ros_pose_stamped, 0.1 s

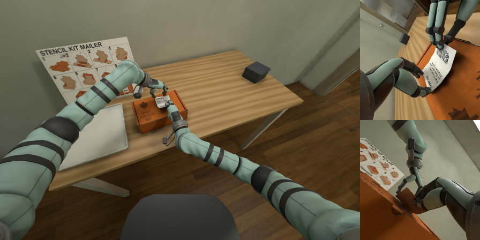R 543 58 893, 81 34 -47, 45 14 88, 0, tips 13 35 104, 17 43 104, 4 42 105. L 624 106 887, 19 6 -98, -38 93 -2, 36, tips 13 -15 105, 17 -63 106, 3 -63 105. Base. Head 0 46. Camera 150 1 1337, 58 0 -82, 0 -100 0
right_pose: {position: {x: 0.5433, y: 0.0581, z: 0.8926}, orientation: {x: 0.494, y: 0.702, z: 0.433, w: 0.276}}
right_gripper: {position: 0.0000}
right_thumb: {thumb_x: 0.0127, thumb_y: 0.0352, thumb_z: 0.1037}
right_index: {index_x: 0.0173, index_y: 0.0435, index_z: 0.1041}
right_middle: {middle_x: 0.0043, middle_y: 0.0422, middle_z: 0.1048}
left_pose: {position: {x: 0.6239, y: 0.1056, z: 0.8872}, orientation: {x: -0.193, y: 0.976, z: 0.011, w: 0.098}}
left_gripper: {position: 0.0356}
left_thumb: {thumb_x: 0.0128, thumb_y: -0.0150, thumb_z: 0.1046}
left_index: {index_x: 0.0175, index_y: -0.0630, index_z: 0.1057}
left_middle: {middle_x: 0.0034, middle_y: -0.0635, middle_z: 0.1051}
base: {forward: 0.0000, left: 0.0000, turn_left: 0.000}
head: {pan: -0.001, tilt: 0.803}

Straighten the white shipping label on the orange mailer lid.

right_pose: {position: {x: 0.5444, y: 0.0598, z: 0.8949}, orientation: {x: 0.479, y: 0.712, z: 0.439, w: 0.265}}
right_thumb: {thumb_x: 0.0165, thumb_y: 0.0525, thumb_z: 0.0958}
right_index: {index_x: 0.0167, index_y: 0.0337, index_z: 0.0996}
right_middle: {middle_x: 0.0042, middle_y: 0.0337, middle_z: 0.0999}
left_pose: {position: {x: 0.6238, y: 0.1056, z: 0.8873}, orientation: {x: -0.193, y: 0.976, z: 0.011, w: 0.098}}
left_gripper: {position: 0.0357}
left_thumb: {thumb_x: 0.0129, thumb_y: -0.0154, thumb_z: 0.1050}
left_index: {index_x: 0.0175, index_y: -0.0632, index_z: 0.1057}
left_middle: {middle_x: 0.0034, middle_y: -0.0631, middle_z: 0.1054}
base: {forward: 0.0000, left: 0.0001, turn_left: 0.000}
